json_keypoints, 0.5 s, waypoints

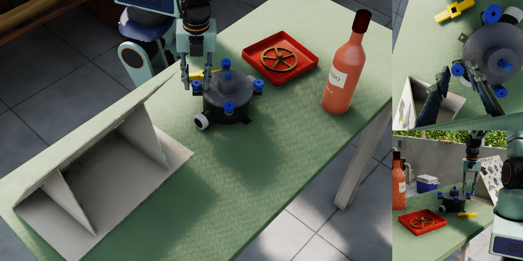R 260 -363 103, 0 -1 -100, 93 37 0, 37. Camera 590 -1219 992, -23 60 -77, 93 36 0
{"arm": {"points": [259.6, -362.2, 223.0, 233.6, -373.5, 103.0, 286.3, -352.8, 103.0]}}

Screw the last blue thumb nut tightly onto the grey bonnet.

{"arm": {"points": [259.6, -362.9, 223.2, 241.1, -366.4, 103.2, 278.3, -361.0, 103.2]}}
